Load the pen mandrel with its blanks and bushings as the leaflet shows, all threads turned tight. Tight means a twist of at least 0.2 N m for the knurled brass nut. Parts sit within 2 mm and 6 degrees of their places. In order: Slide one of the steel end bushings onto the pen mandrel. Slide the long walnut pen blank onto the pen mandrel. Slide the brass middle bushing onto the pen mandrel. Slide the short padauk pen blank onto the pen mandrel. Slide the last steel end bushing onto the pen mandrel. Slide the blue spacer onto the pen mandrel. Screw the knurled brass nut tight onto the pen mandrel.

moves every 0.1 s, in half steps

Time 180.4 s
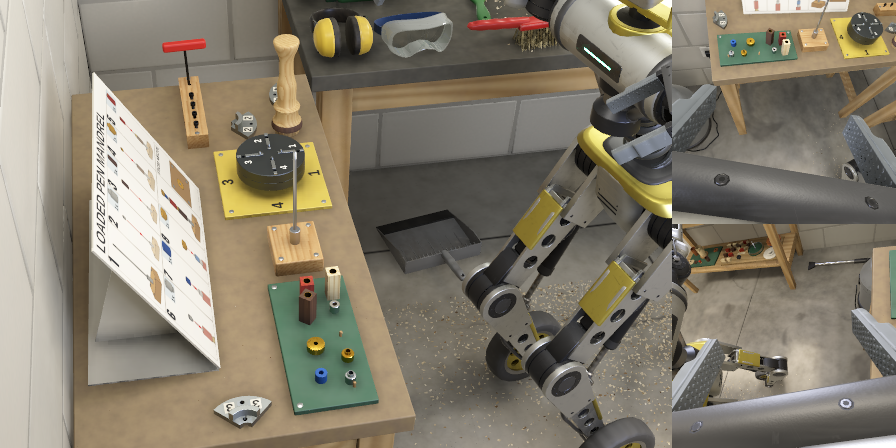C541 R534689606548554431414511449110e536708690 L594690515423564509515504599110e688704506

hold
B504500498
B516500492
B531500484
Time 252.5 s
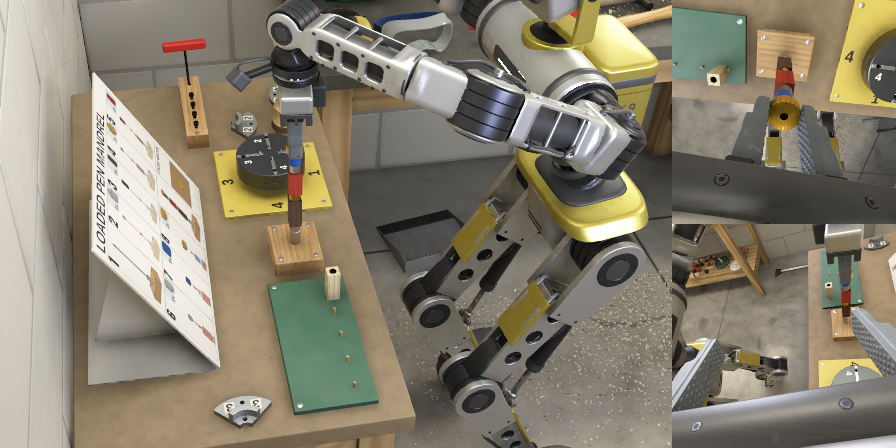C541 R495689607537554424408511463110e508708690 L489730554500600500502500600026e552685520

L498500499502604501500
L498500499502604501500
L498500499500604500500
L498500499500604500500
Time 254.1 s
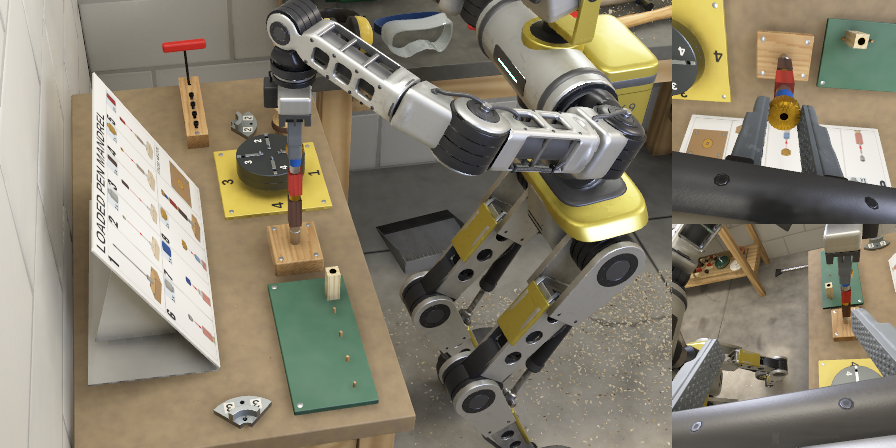C541 R495689607537554424408511463110e508708690 L489730554500600500504500400025e548695517

L498500499500538500500
hold
hold
L498500499500500500512
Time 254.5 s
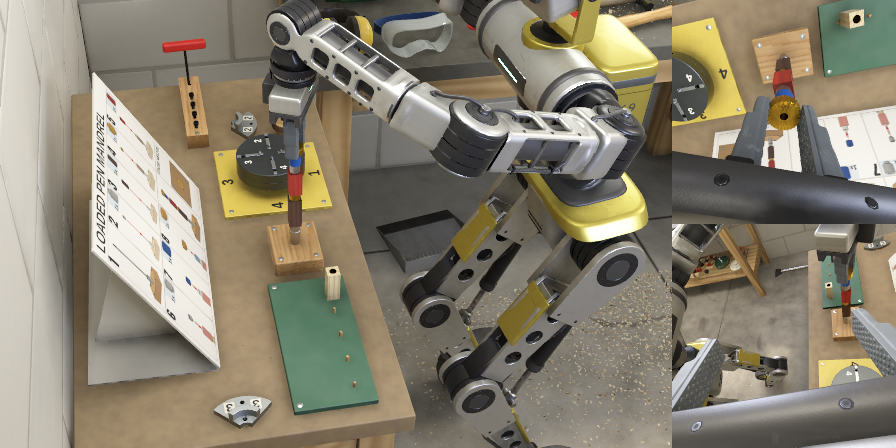C541 R495689607537554424408511463110e508708690 L489730554500600500477500403025e547696517

hold
hold
hold
L502500501500492500500
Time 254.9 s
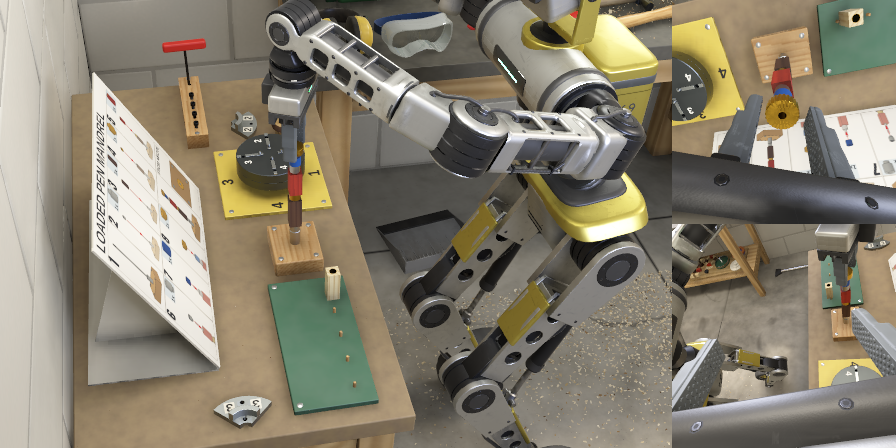C541 R495689607537554424408511463110e508708690 L489730554500600500477500403037e547696517

L502500501500456500500
L500500500500416500500
L500500500500398500500
L500500500500396500500
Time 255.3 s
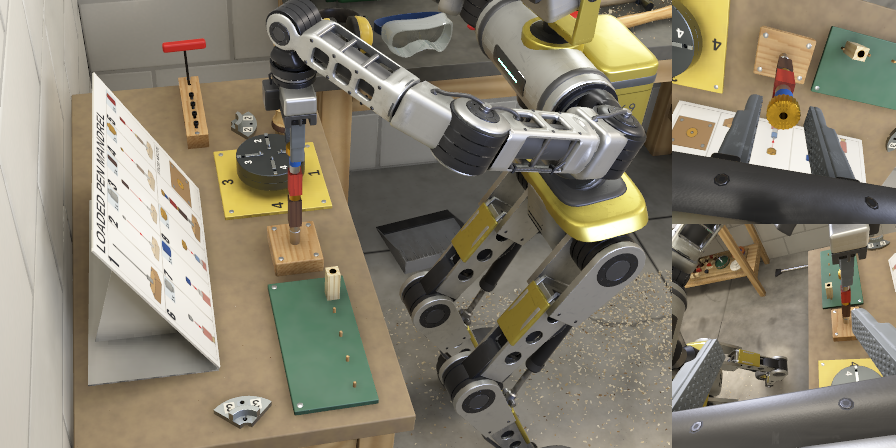C541 R495689607537554424408511463110e508708690 L489730554500600500530500405037e548695517

L500500500500396500500e507486501
L500500500500396500500
L500500500499396502500
L500500500500396500500
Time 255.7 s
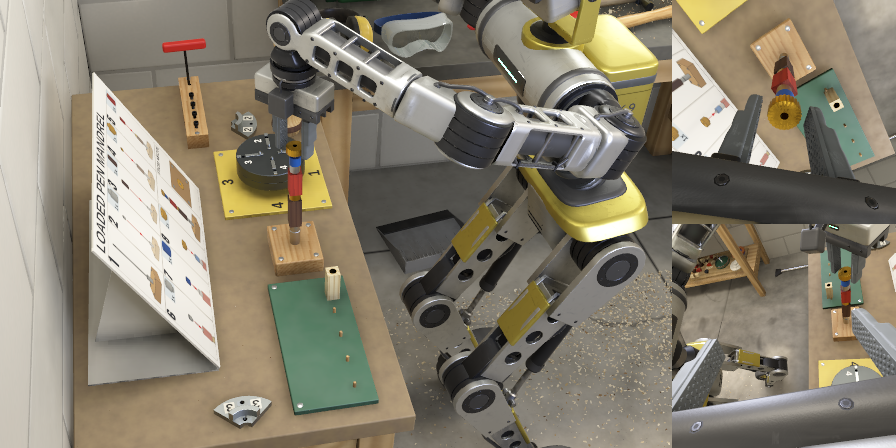C541 R495689607537554424408511463110e508708690 L489730554500600500589500454037e549692518

L500500500500396500500
L500500500500396500500e507484504
L500500500500396500500
L500498500500396500500
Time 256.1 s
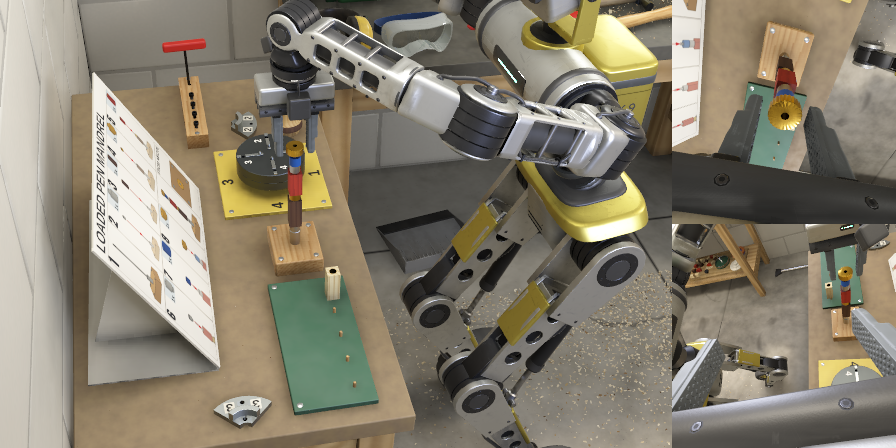C541 R495689607537554424408511463110e508708690 L489730554500600500598500522037e550689518

L499500502500396500500
L499500502500396500500
L500500500500396500500
L500500500500396500500e511482506
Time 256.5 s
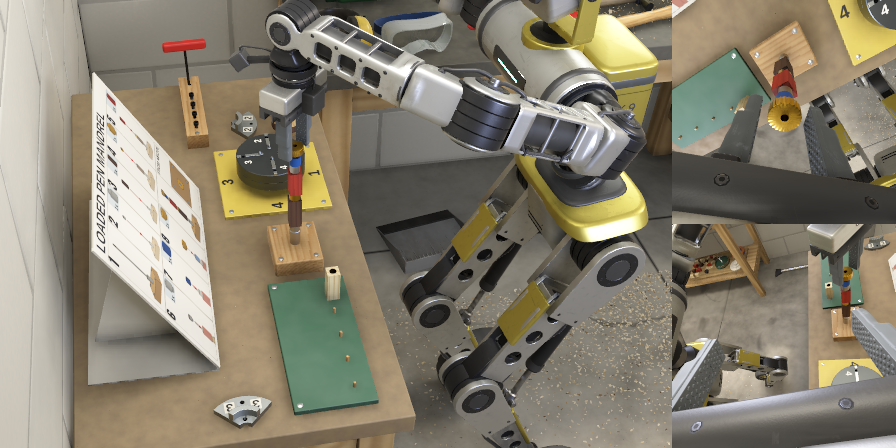C541 R495689607537554424408511463110e508708690 L489730554500600500544500590037e551687519

L500500500499396502500
L500500500499396502500
L501500498500396500500
L501500498500396500500
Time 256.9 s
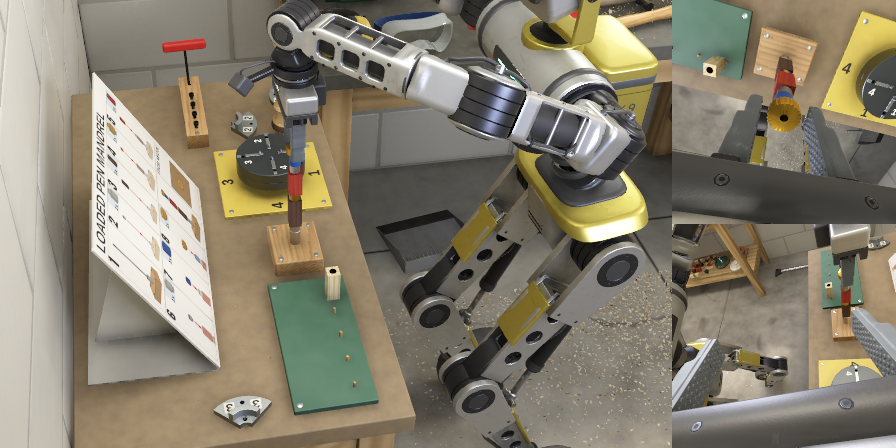C541 R495689607537554424408511463110e508708690 L489730554500600500467500594037e553683521

L500500500500396500500
L500500503500398500500
L500500500500398500500e508480512
L500500500502396501500
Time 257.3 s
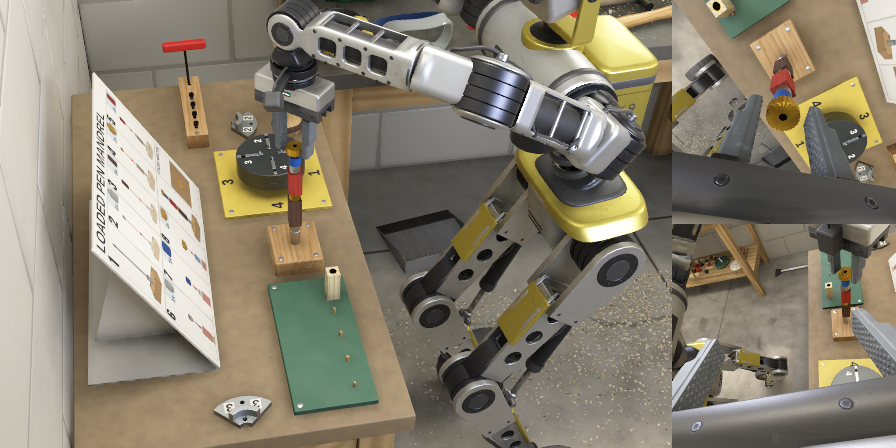C541 R495689607537554424408511463110e508708690 L489730554500600500410500544037e554680523

L500500500500396500500
L500500500500396500500
L500498500500396500500
L500500500500404500500
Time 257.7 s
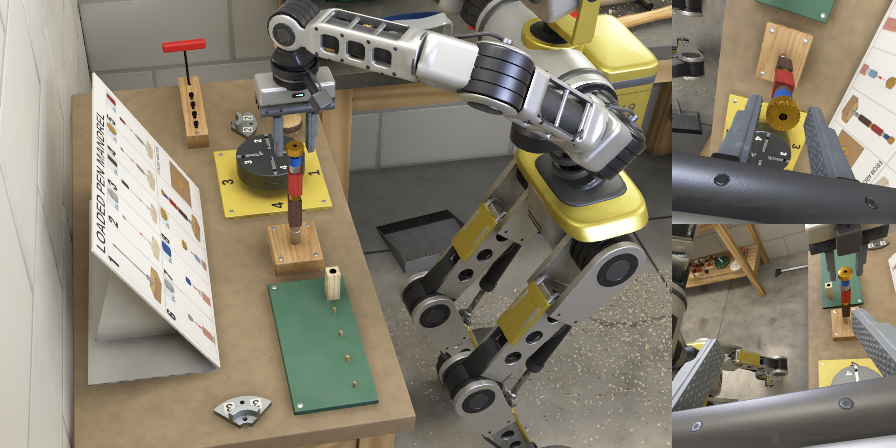C541 R495689607537554424408511463110e508708690 L489730554500600500406500466037e555676526

L498500499500440500500
L500500500500478500500
hold
L500500500500502500462
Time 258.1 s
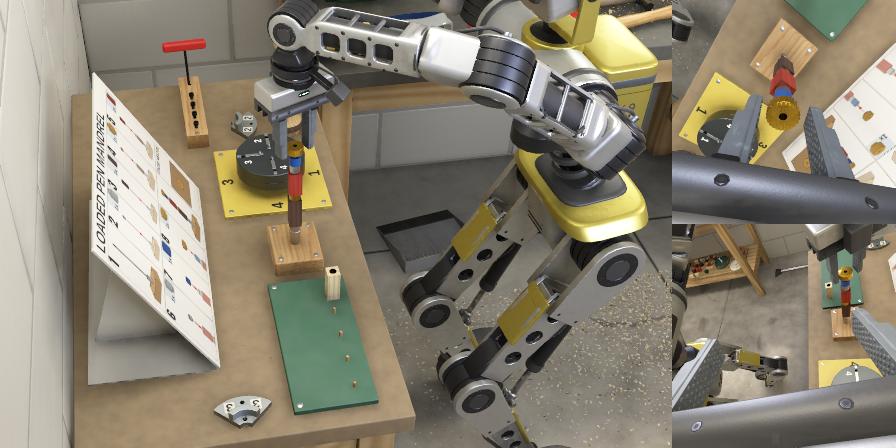C541 R495689607537554424408511463110e508708690 L489730554500600500419500442037e556675527

hold
hold
hold
L498500499500506500500
L498500499500544500500
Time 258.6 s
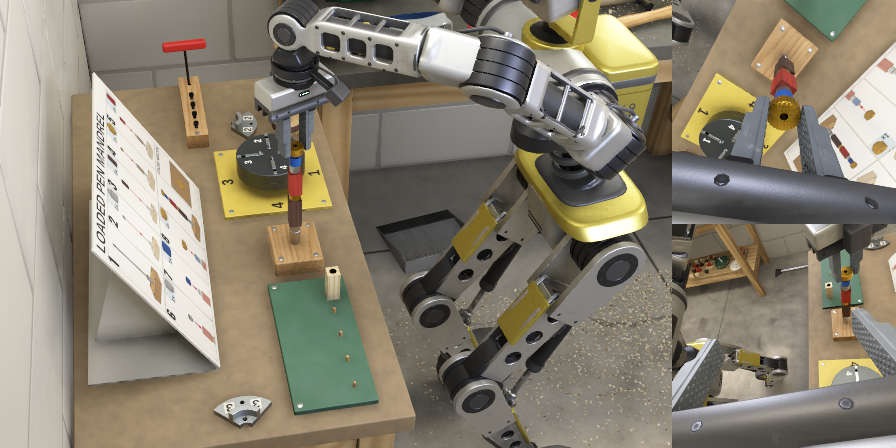C541 R495689607537554424408511463110e508708690 L489730554500600500418500443026e556675527

L498500499500584500500e496510492
L498500499500600500500
L498500499500604500500
L498500499500606500500
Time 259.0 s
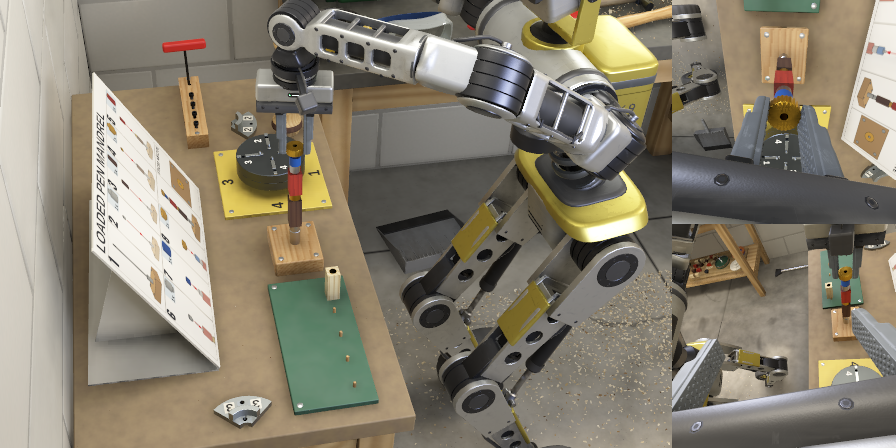C541 R495689607537554424408511463110e508708690 L489730554500600500401500511026e555678524

L498500499500604500500
L498500499500604500500
L498500499500604500500
L498500499500604500500
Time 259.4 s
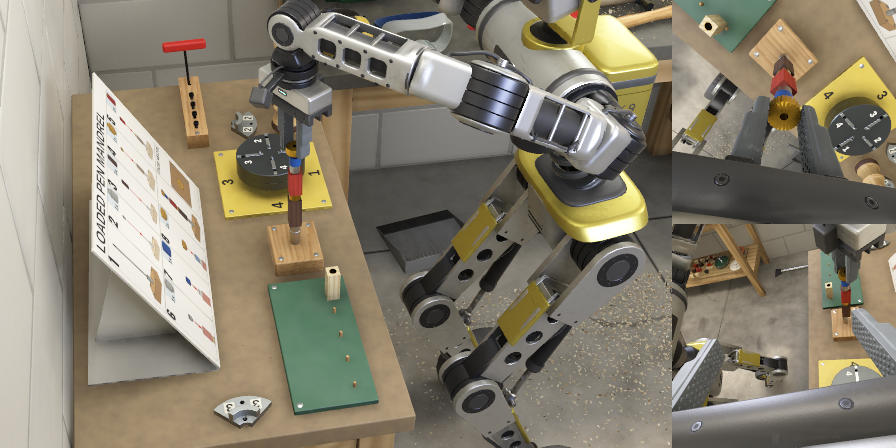C541 R495689607537554424408511463110e508708690 L489730554500600500431500572026e553682521

L498500499500604500500e497510495
L498500499500604500500
L498500499500604500500
L498500499500604500500
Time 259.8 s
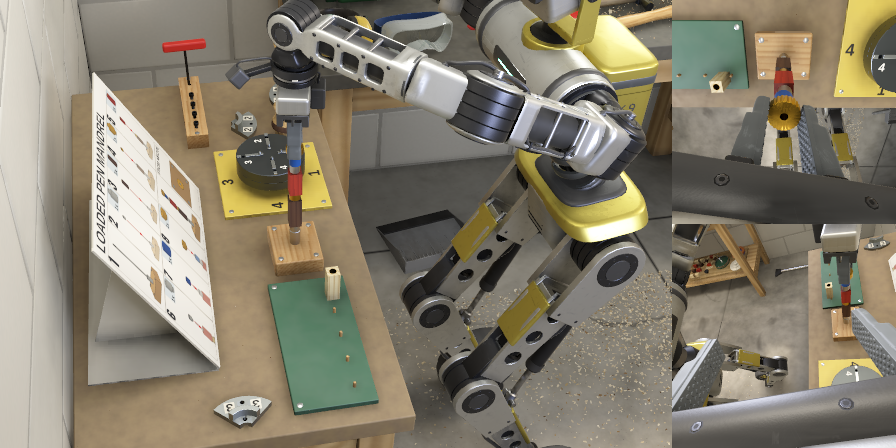C541 R495689607537554424408511463110e508708690 L489730554500600500512500599026e552685520

L498500499500604500500
L498500499499604502500
L498500499499604502500
L498500499500604500500
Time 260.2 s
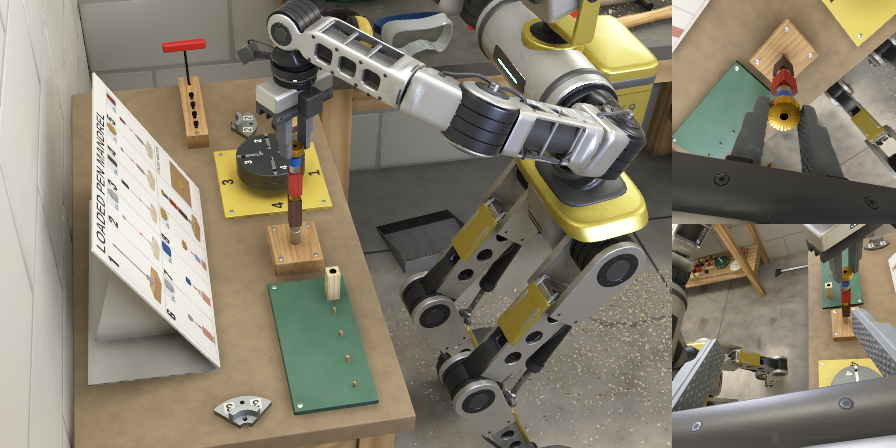C541 R495689607537554424408511463110e508708690 L489730554500600500579500561026e550689518

L498500499500604500500e497508497
L498500499500604500500
L498500499500604500500
L498500499500604500500
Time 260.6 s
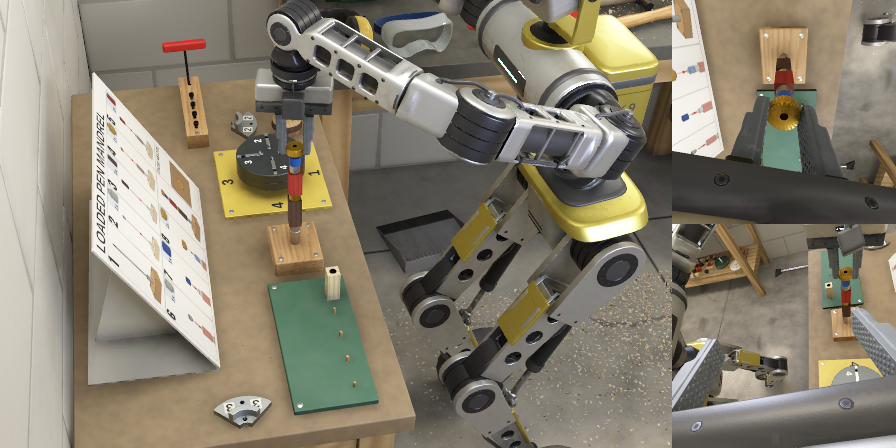C541 R495689607537554424408511463110e508708690 L489730554500600500599500486026e549691518

L498500499500604500500
L498500499500604500500
L498500499500604500500e498506499
L498500499500604500500
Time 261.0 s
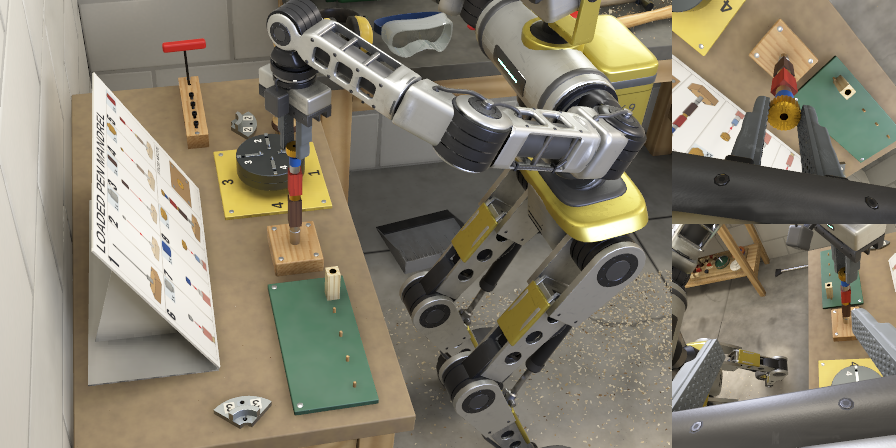C541 R495689607537554424408511463110e508708690 L489730554500600500560500420026e548694517

L498500499500604500500
L498500499500604500500
L498500499500598500500
L498500499500560500500
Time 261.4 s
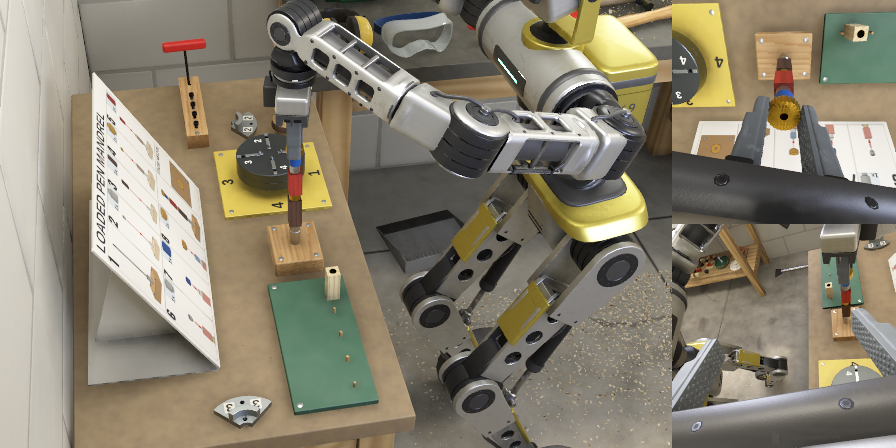C541 R495689607537554424408511463110e508708690 L489731554500600500487500401026e547696517

L498500499500520500500
hold
hold
L498500499500500500512
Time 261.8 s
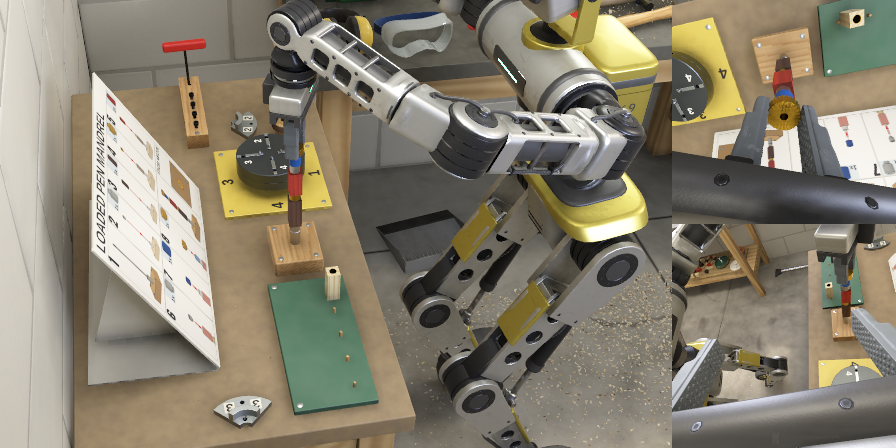C541 R495689607537554424408511463110e508708690 L489731554500600500477500403026e547696517

hold
hold
hold
L502500501500476500500
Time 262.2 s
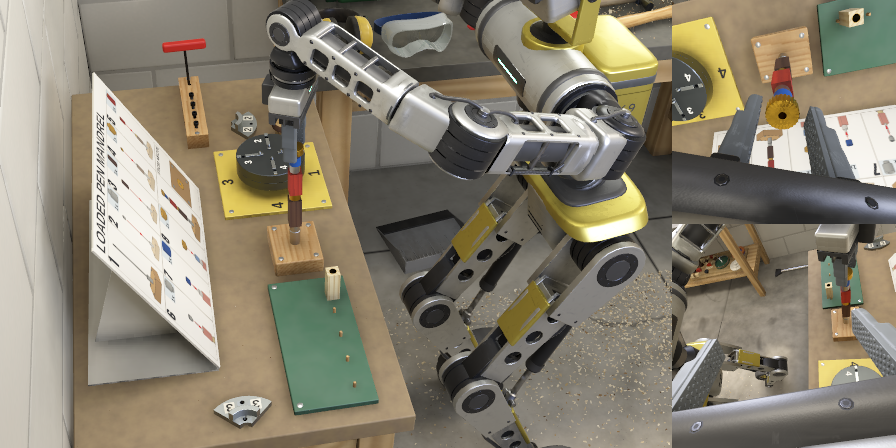C541 R495689607537554424408511463110e508708690 L489731554500600500477500403038e547696517

L502500501500434500500
L500500500500404500500e507486501
L500500500502396501500
L500500500500396500500
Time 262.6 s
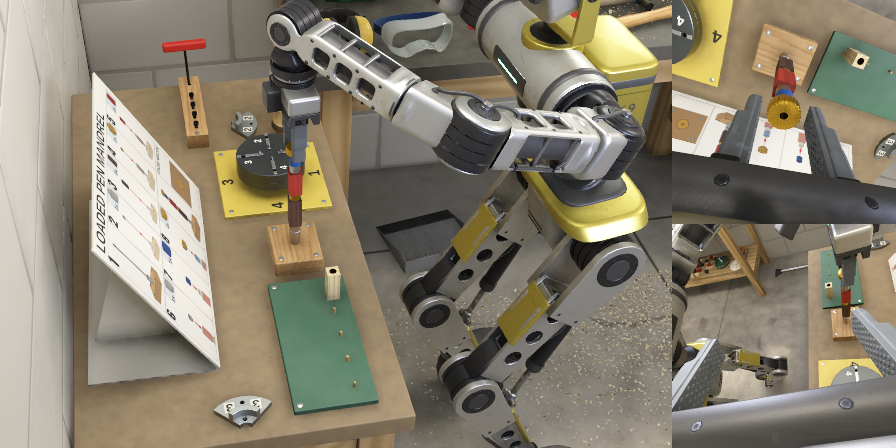C541 R495689607537554424408511463110e508708690 L489731554500600500539500408038e548694517

L500500500500396500500
L499500502500396500500
L500500500500396500500
L500500500500396500500
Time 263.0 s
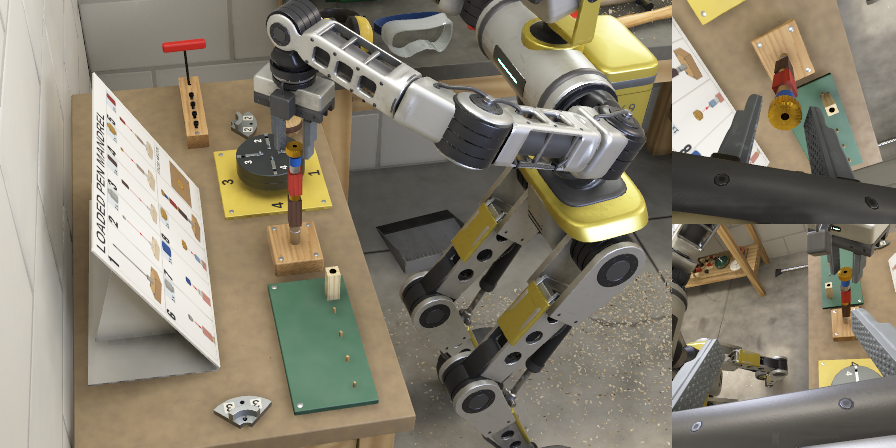C541 R495689607537554424408511463110e508708690 L489731554500600500593500463038e549692518

L500500500500396500500e509484502
L500500500502396501500
L500500500500396500500
L500500500500396500500
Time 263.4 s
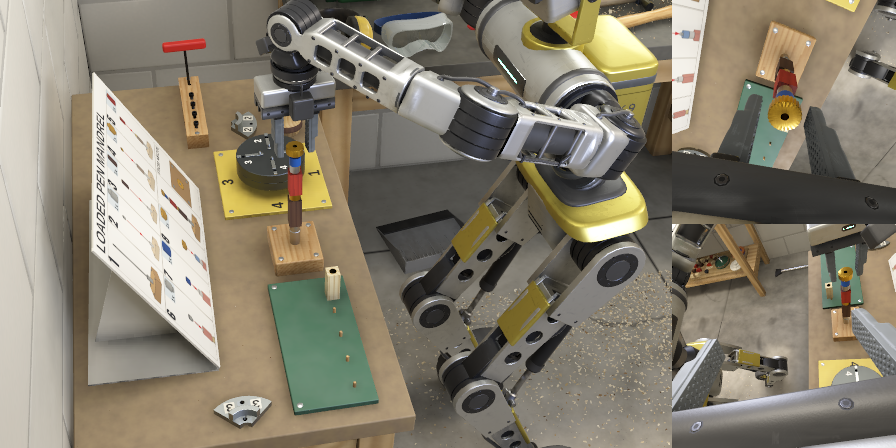C541 R495689607537554424408511463110e508708690 L489731554500600500591500540038e550690518

L500500500500396500500
L500500500500396500500
L500500500500396500500e508482506
L500500500500398500500
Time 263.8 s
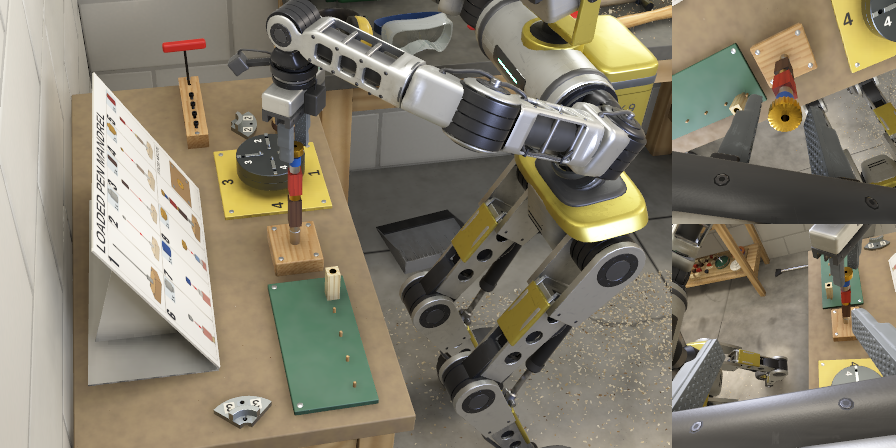C541 R495689607537554424408511463110e508708690 L489731554500600500535500594038e551687519

L500498500500396500500
L500500500500396500500
L500500500500396500500
L500500500500396500500
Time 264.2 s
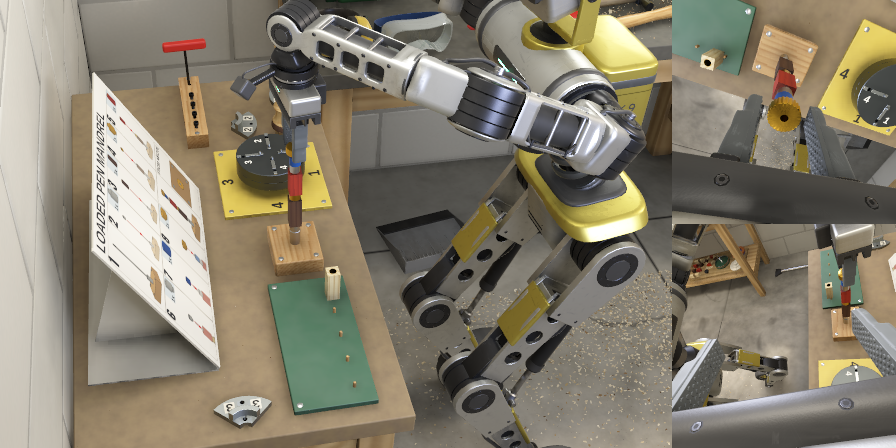C541 R495689607537554424408511463110e508708690 L489731554500600500458500591038e552684521

L500500500500396500500e508480512
L500500500500396500500
L502498501500396500500
L500500500500396500500
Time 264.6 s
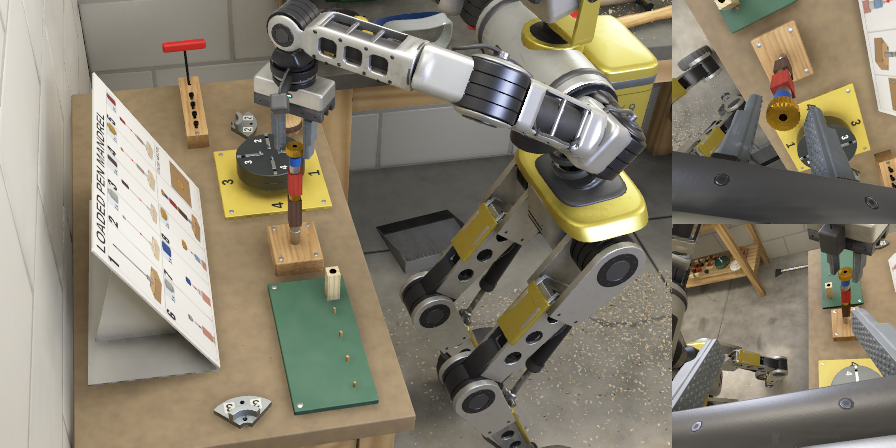C541 R495689607537554424408511463110e508708690 L489731554500600500406500534038e554680523

L500500500500396500500
L500500500500396500500
L500500500500398500500
L500500500500420500500e507484516
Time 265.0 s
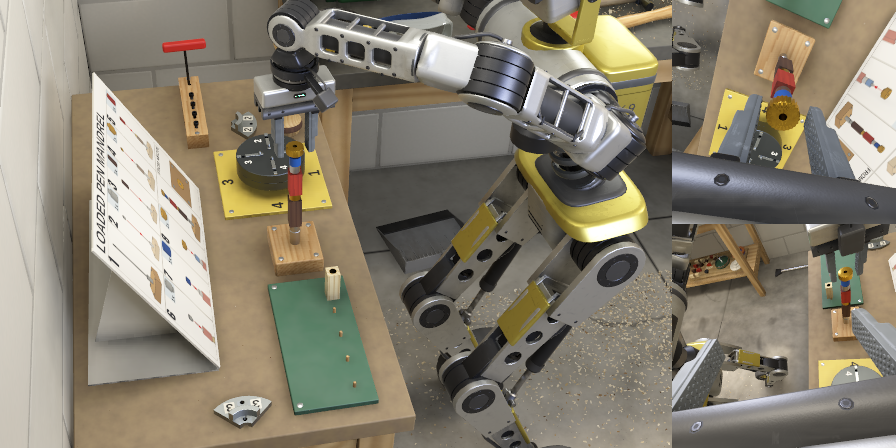C541 R495689607537554424408511463110e508708690 L489731554500600500410500457038e555677526

L500500500500462500500
hold
L500500500500500500500
L500500500500500500462
